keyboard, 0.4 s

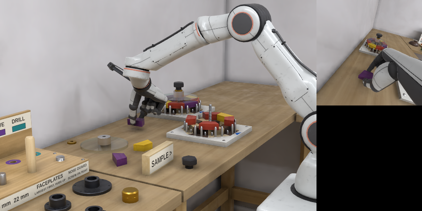R -80 457 1785, -28 91 29, 58 -9 81, 14, tips 21 40 176, 21 90 178, 10 62 93, -14 58 83, -30 58 75. Base. Camera 503, 0 22 97, 100 1 0

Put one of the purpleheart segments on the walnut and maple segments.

> d76 r45 s33 k6 q17 l3 x14 middle 0 2 -4 ring 0 2 -4 little -1 2 -3
